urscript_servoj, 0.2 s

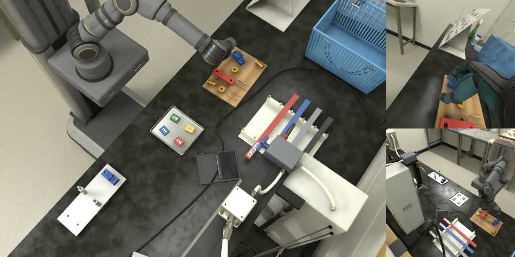R joints -58 42 -51 81 75 80 -74, 441 311 39, -32 8 -94, 26 96 0, 37, tips 12 14 104, 18 64 105, 3 64 105. Torso joints 519. Base. Camera 843 -368 1222, -23 29 -93, 78 62 0
servoj([-1.0098, 0.7320, -0.8936, 1.4056, 1.3019, 1.3997, -1.2868])
rq_move(137)
set_thumb([0.012, 0.014, 0.104])
set_index([0.018, 0.064, 0.105])
set_middle([0.003, 0.064, 0.105])
set_torso([0.519])
set_base([0.000, 0.000, 0.0000])

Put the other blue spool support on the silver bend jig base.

servoj([-1.0046, 0.7382, -0.8912, 1.3977, 1.3041, 1.4021, -1.2848])
set_thumb([0.012, 0.015, 0.104])
set_base([0.019, 0.010, 0.0020])
